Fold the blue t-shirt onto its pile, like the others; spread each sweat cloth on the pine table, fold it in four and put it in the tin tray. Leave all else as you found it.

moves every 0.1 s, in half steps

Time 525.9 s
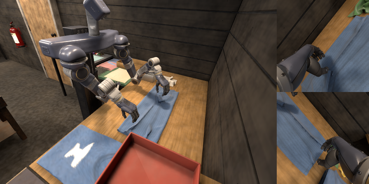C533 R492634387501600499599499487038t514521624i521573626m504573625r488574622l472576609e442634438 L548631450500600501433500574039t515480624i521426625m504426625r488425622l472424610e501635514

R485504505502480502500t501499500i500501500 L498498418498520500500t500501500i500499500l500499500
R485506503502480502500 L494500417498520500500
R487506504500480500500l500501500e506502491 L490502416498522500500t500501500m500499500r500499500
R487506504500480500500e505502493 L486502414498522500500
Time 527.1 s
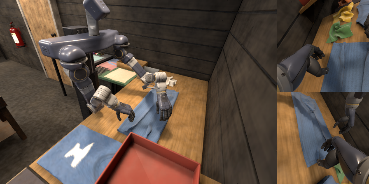C533 R485639390500600500595500531042t515518624i521575626m504575625r488576622l472578609e430643420 L539636395500600501474499596043t515482624i521424625m504424625r488424622l472422610e522620486

R491522504500480500500t500499500m500501500r500501500l500501500 L473518431498520500500
R491524502500480500500 L471524439498516500500
R494526501500482500500 L472534448496512499500e494494470
R498530502502486498500 L474542456496510499500
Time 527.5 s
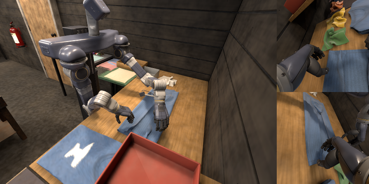C533 R483645390500600500589500546043t515518624i521576626m504576625r488577622l472578609e424644417 L533641380500600501487499599043t515482624i521424625m504424625r488423622l472421610e522617477

R497532504503488496500 L481546464496508499500
R497532504500490498500 L483546472496506499500
R500530502500494498500 L486540479498504500500
R498524502500496498500 L489532484498504500500
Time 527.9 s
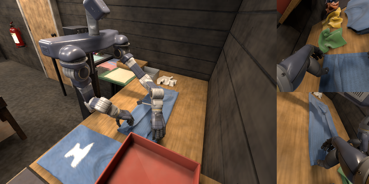C533 R484652390502600501585498553043t515518624i521576626m504576625r488577622l472579609e425642424 L528652371500600499493501600043t515482624i521424625m504424625r488423622l472421610e519619473

R498516502 L492522488
R498508502500498500500 L497510495
L498502500
hold
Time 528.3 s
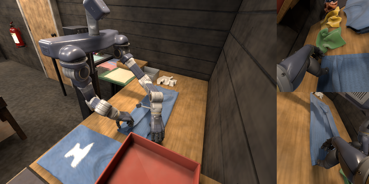C533 R483655390502600502584497555043t515518624i521576626m504576625r488577622l472579609e426641426 L528655369500600498494502600043t515482624i521424625m504424625r488423622l472421610e518619472

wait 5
L498496502
hold
hold
hold
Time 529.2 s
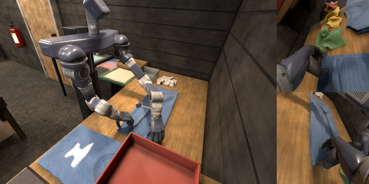C533 R483655390502600502584497555043t515518624i521576626m504576625r488577622l472579609e426641426 L527655369500600498494502600043t515482624i521424625m504424625r488423622l472421610e518619472

R493510503 L500510498
R491522502 L503522496
R493524503 L500526498
R496522501 L500522500
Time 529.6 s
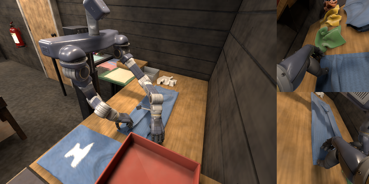C533 R482659390502600502584497555043t515518624i521576626m504576625r488577622l472579609e427640431 L528659368500600498494502600043t515482624i521424625m504424625r488423622l472421610e517620471

R498518502e513492519 L500518502
R498512502e515492517 L498512502
R498506502e509496508 L500508502t500501500
R500506500 Li500499500
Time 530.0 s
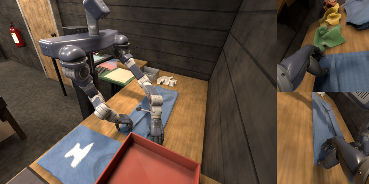C533 R482661391502600501584497555043t514518624i521576626m504576625r488577622l472579609e429638434 L528661368500600497494503600043t515482624i521424625m504424625r488423622l472421610e516621472

hold
Lm500499500
Ri500499500r500497500l500497500 Lm499500500r500503500l500503500
R500506500t501506500i500496500m500498500r500493500l500494500 L499506504t500494500i500503500m500502500r500506500l500506500
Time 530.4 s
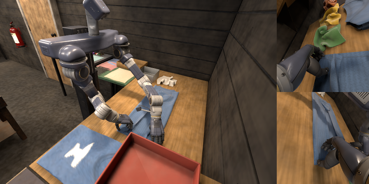C533 R482661391502600501584498555043t514517624i521575626m504576625r488575622l472577609e429638434 L528661368500600497494503600043t515482624i521424625m504424625r488425622l472423610e516621472

R502506500t502512498i500493499m500497499 L499506506t501487498i500507499m500504499
Rt502520496i500490498m500494499l501496500 L498506508t502479496i500511498m501506499
R504506503t502523495i500488498m500493499r500497500l501497500 Lt502479495i500512498m500506499r500503500l500503500
Rt502517496i500490498m500494499r500497500l500496500 L499506506t501484496i500510498m500506499r500504500l500504500
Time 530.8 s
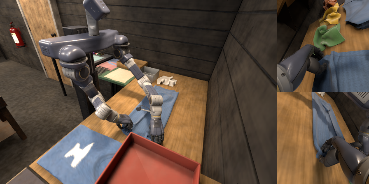C533 R483661391502600501584498555019t516535621i521567624m504571624r488569621l473572609e429638434 L528661369500600497494503600018t516465621i521433624m504430624r488430622l472428610e516621472

R502502502t501511497i500491498m500494499r500496500l500495500 L497504507t501490497i499508499m500506499r500505500l500505500
Rm500495500r500495500l500495500 L497502507i499506500m500505500r500505500l501505500
R502502502t500504499i500494499m500495500r500495500l500495500 L498502508t500495499i500506499m500504500r500505500l501505500
Rm500496500 L498504508m500503500r500504500l500504500
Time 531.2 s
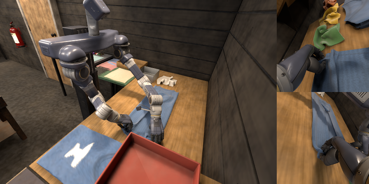C533 R484661391502600502584497555005t516542620i521560623m504564624r488563621l472565609e429638434 L528661370500600497494503600004t516457620i521439624m504437624r488437622l473435610e516622473

R501502504t501505499i499494499m500496500r500497500l500497500 Lt500494499i500506499m500504500r500504500l500504500
Rt501507498i499493498m500496499r500497500l500497500 L497504506r500503500
R502502502t501508498 L498504508t501493498i500507498m500504499r500503500l500503500
R502502502t501509497i500492498m500496499r500498500l500497500 L498504508t501492497i500509498m500505499r500503500l500503500
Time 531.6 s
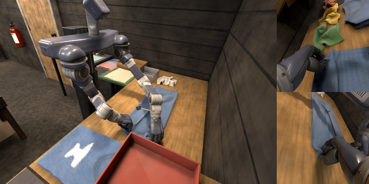C533 R484661392502600502584497555003t516542620i520559624m504561623r488560621l472562609e429638435 L528661371500600497494503600003t516457620i521439624m504439624r488440622l472438610e516622474

R502502502t501510497r500498500 L498504508t501491497
R504502503i500491498m500497500 L498504508r500502500
R504502503t501511496m500497500r500498500l500498500 L498506510t501489496i499510497m500505499r500503500l500502500
R501502504i500490497m500496500r500497500 L498506510i499511496m500506498
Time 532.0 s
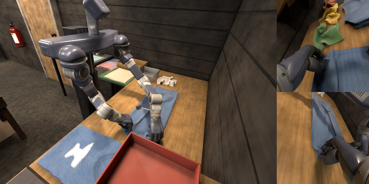C533 R485661392502600501584497555001t516542621i521559625m504559624r488558621l472559609e429638434 L528661372500600497494503600002t516457621i521440625m504440625r487443622l472441610e516623475

R501502504t501512495m500496499l500498500 L498506508t501488495l500502500
R504502503t501513495i499490497 L498506508r500502499
R504502503i499489497r500498500l500498500 L498506510
Rm501496499
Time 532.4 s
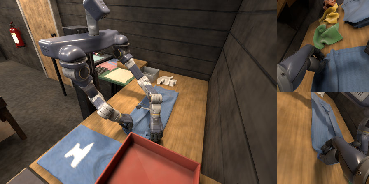C533 R485661392502600502584497555001t516542622i521558625m504558624r488555622l472557609e429638435 L528661373500600497494503600001t516457621i521440625m503441625r487444622l472443610e516624476

Rt502514495i500489496 Li500512496
Rt502515494i500489496m500496499r500498500l501499500
Ri499488496m500496499l501499500 Ll500501500
R500504502 Lm501506498
Rt501516494m500495498l500499500
Rr500499500l500499500 Lt501487495
Ri500487495 Lr500502500
Rt502517493m500495498r500498500l500499500
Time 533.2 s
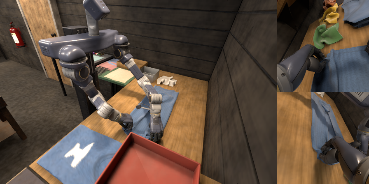C533 R485661393502600502584497555000t516542622i521558625m504556624r488553622l473555609e429638435 L528661373500600497494503600001t517457621i521440625m504441625r487444622l472444610e516624476

R500500500l500499500 L497502504i499512496
R500490500l500499500e500486500 L497492504e504484501
R498476500l500499500e500470502 L498478502l500501500e504468501
R498464502i499486495e500460502 L500462502i499513496e502460500
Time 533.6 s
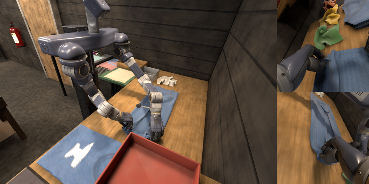C533 R485658392502600502584497555000t516543622i521558626m504554624r488551622l472553609e429635435 L528659373500600498494502600001t517457622i521440625m504441625r487445622l472444610e516620476

R498452502e499462496 L498450502m500506498e502458498
R498448502e500462492 L498448502t501486494e502456498
R498452502t502516493m501496499e499462494 L498452502t501485494r500502499e502456498
R500458502e500460498 L498456502i499513495m500506497l500501500e500458500
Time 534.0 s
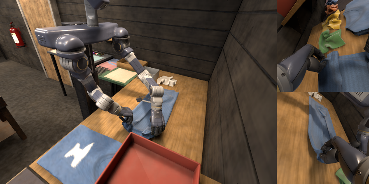C533 R485647392502600501584497555000t516543622i521558626m504554624r488551622l472553609e429626434 L528647374500600498494502600001t516458622i521441626m504442625r487446622l472445610e517611476

R500460502e500460498 L500458500e500458500
R498460502r500499500l500499500e500460498 L498460500e500458498
R498460502e500460498 L498460502m501506497e500460500
R498460502e500460498 L498460502e500460500
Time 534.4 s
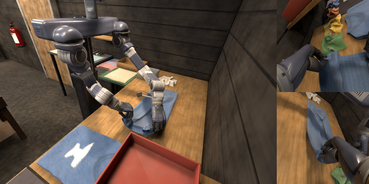C533 R485639392502600502584497555000t516543622i521558626m504554624r488550622l472552609e429617434 L528639374500600498494502600001t516457622i520441626m504442625r487446622l472445610e517602476

R498462502e500460500 L500460502e500460500
R498462502e500460498 L498460502e500460500
R498460502e500462498 L498460502e500460500
R498460500e501462496 L498460500e500460498
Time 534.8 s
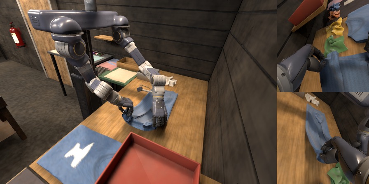C533 R485629393502600502584497555000t516543622i521558626m504554624r488550622l472552609e429608434 L528629374500600498494502600001t516457622i520441626m504442625r487446622l472446610e517593476

R498464500e500460500 L500464500e498460500
R498472502e499458506 L498472502e498464502
R500486502e499474504 L498484502e498478502
R500496502e500494500
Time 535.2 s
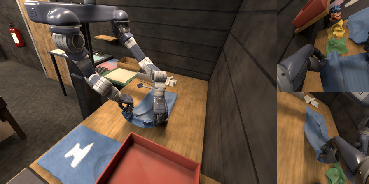C533 R486624392502600502584497555000t516543622i521558626m504554624r488550622l472552609e429600435 L528624374500600498494502600001t516457622i520441626m504442625r487446622l472446610e516586477

R498498502e498504498
hold
hold
L498498502
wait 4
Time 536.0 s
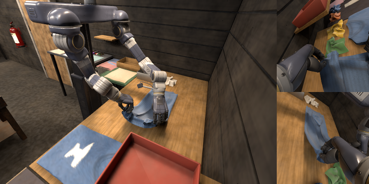C533 R485624392502600502584497555000t516543622i521558626m504554624r488550622l472552609e429601435 L528624373500600498494502600001t516457622i520441626m504442625r487446622l472446610e516586476

R498492502 L498490502
R498482502 L498480502
R498472502 L500470502
R498464502 L500464500
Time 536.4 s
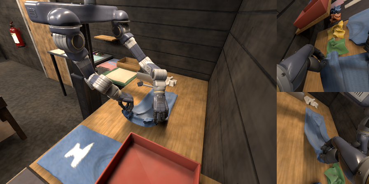C533 R485621392502600501584497555000t516543622i521558626m504554624r488550622l472552609e429601433 L528621374500600498494502600001t516457622i520441626m504442625r487446622l472446610e517585476

R498454502 L498454500
R498448502e491520443 L496448501500502500500
R498456502e480522435 L498456502
R496468501e488514449 L500464502
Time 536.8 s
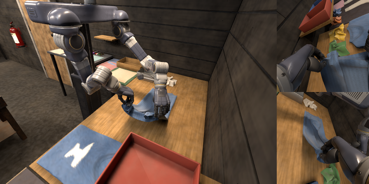C533 R486611392502600501584498555000t516543622i521558626m504554624r488550622l472552609e427605422 L528612374500600498495502600001t516457622i520441626m504442625r487446622l472446610e519582475

R498472502500500498500e497510461 L498470502
R500474502e494510456 L500472502
R500478502e492506458 L498478502
R498484502e496504471 L498484502
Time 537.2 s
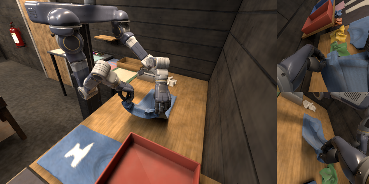C533 R485605392502600501584497555000t516543622i521558626m504554624r488550622l472552609e426607413 L528605374500600498495502600001t516457622i520441626m504442625r487446622l472446610e521580474

R498490502e496502477 L498488502
R497490504e496502479 L500488502
R499488504e500500480 L500488502
R500488502e500500478 L498488502
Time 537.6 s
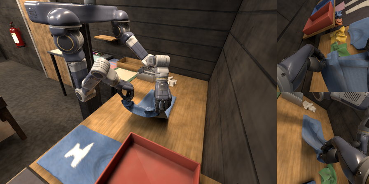C533 R485603393503600501584497555000t516543622i521558626m504554624r488550622l472552609e425607408 L528603374500600498495502600001t516457622i520441626m504442625r487446622l472446610e522579473

R498488502e499500475 L498488502
R498488502e498500477 L500488502
R499488504e500500478 L500488502
R500488502e501500476 L500488502498500500500
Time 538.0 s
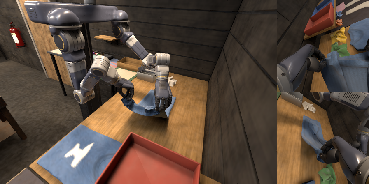C533 R485600393503600501584497555000t516543622i521558626m504554624r488550622l472552609e424607403 L528601374500600498495502600001t516457622i520441626m504442625r487446622l472446610e522578473

R498486502e500500469 L498486502
R499480504e500498457 L499480504
R499476504e500494447 L499474504
R497474504e502492447 L499472504
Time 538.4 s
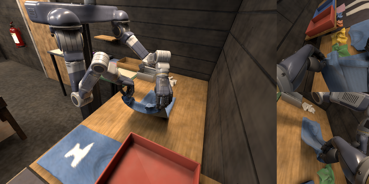C533 R486596393503600501584497555000t516543622i521558626m504554624r488550622l472552609e424607394 L528597374500600497495503600001t516457622i520441626m504442625r487446622l472446610e523577473

R497474506e508490451 L499472504
R500470508e513488445 L501468506
R504458511e524478429 L504456513
R507452516e528470420 L507450518
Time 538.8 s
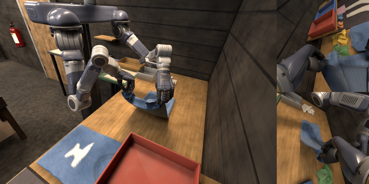C533 R486591394503600501584497555000t516543622i521558626m504554624r488550622l472552609e427604381 L528591375500600497495503600001t516457622i520441626m504442625r487446622l472446610e525573472

R508464522e523470433 L508462520
R509478528e517476452 L511478527
R513486535e517478463 L513486535
R518488542e521476463 L518488544
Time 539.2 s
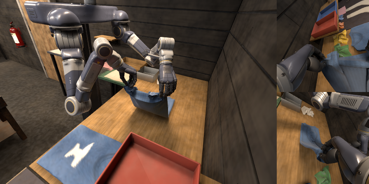C533 R488584399502600501584497555000t516543622i521558626m504554624r488550622l472552609e431598369 L531584379500600497495503600001t516457622i520441626m504442625r487446622l472446610e527572475

R523492551e526470460 L523492551
R526494554e531464457 L526494554
R523496551e535468468 L525496552
R520496545e535478487 L520496543
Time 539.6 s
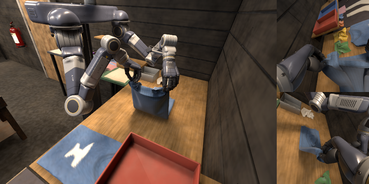C533 R494582411502600501584498555000t516543622i521558626m504554624r488550622l472552609e438591360 L537582391500600497495503600001t516457622i520441626m504442625r487446622l472446610e528575483

R516498534 L514498533
R508498524 L508498524
R502498513 L502498513
hold
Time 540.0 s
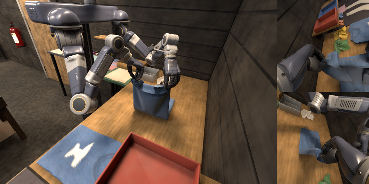C533 R497582416502600501584497555000t516543622i521558626m504554624r488550622l472552609e443589360 L540582397500600497495503600001t516457622i520441626m504442625r487446622l472446610e528576486

hold
hold
hold
hold
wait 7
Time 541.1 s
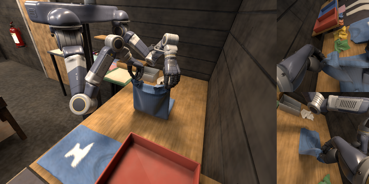C533 R497582416503600501584497555000t516543622i521558626m504554624r488550622l472552609e443590361 L539582397500600497495503600001t516457622i520441626m504442625r487446622l472446610e528575486

R501506504 L501508504
R502514509 L502516509
R503522515 L503522515
R506526520 L505524517
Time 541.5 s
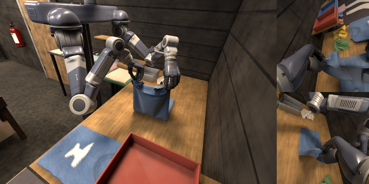C533 R497584417503600501583497555000t516543622i521558626m504554624r488550622l472552609e441591362 L540585398500600497495503600001t516457622i520441626m504442625r487446622l472446610e527578488

R511526527 L510526524
R514526533 L514526531
R518522544500500500500 L518522542
R522518553 L522518553
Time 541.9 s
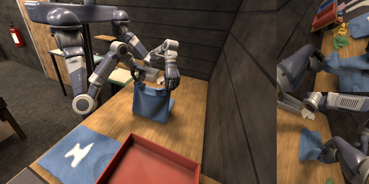C533 R500590423502600501584497555000t516543622i521558626m504554624r488550622l472552609e443594366 L543591403500600497495503600001t516457622i520441626m504442625r487446622l472446610e524582494

R527516558 L527516560e490512541
R529518561 L529518561e490512543
R527518562 L527518560
R527518562 L527518560
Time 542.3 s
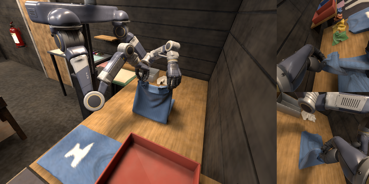C533 R508595438502600501584498555000t516543622i521558626m504554624r488550622l472552609e452592371 L550595418500600497495503600001t516457622i520441626m504442625r487446622l472446610e521586503

R525520560e537488521 L527520560
R525522558 L525522558
R526524556 L526522556
R526524554 L526526554
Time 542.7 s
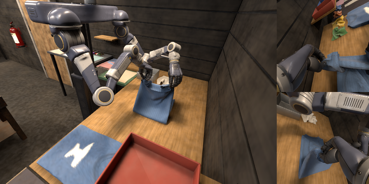C533 R514600451502600501584498555000t516543622i521558626m504554624r488550622l472552609e460590376 L557600431500600497495503600001t516457622i520441626m504442625r487446622l472446610e516589510

R524528554 L524530554
R523532551 L523532551
R521538549 L521536549
R519542547 L521542547
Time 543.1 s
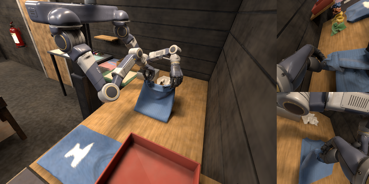C533 R519607461502600501584498555000t516543622i521558626m504554624r488550622l472552609e465589383 L562607441500600497495503600001t516457622i520441626m504442625r487446622l472446610e511592514

R520544545 L520544545
R520546543e514496523 L518546542
R519548540 L519548540
R517550540 L519550540
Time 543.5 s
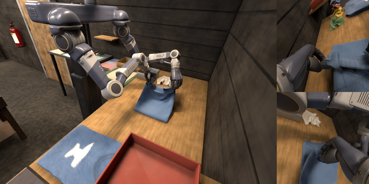C533 R525619473502600501584498555000t516543622i521558626m504554624r488550622l472552609e469588389 L567619452500600497495503600001t516457622i520441626m504442625r487446622l472446610e507594516

R515552538 L517550538e491502513
R513554535 L515552536
R513554535 L513554535
R512556531 L512556531
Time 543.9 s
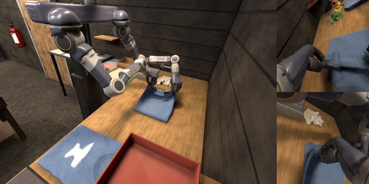C533 R529629480502600501584498555000t516543622i521558626m504554624r488550622l472552609e470589396 L571629460500600497495503600001t516457622i520441626m504442625r487446622l472446610e505595518

R511556527 L511556527
R508556522 L508554520
R505550515 L505550515
R504546511 L502544513
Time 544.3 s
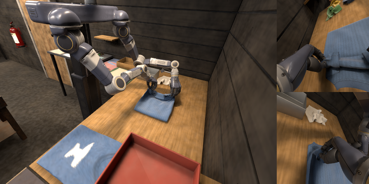C533 R532643486502600501584498555000t516543622i521558626m504554624r488550622l472552609e470589402 L574644466500600497495503600001t516457622i520441626m504442625r487446622l472446610e504595518

R502538509 L500538510
R499532506e504496511 L501530506
R499524504e505496507 L499524504
R500516502 L500516502
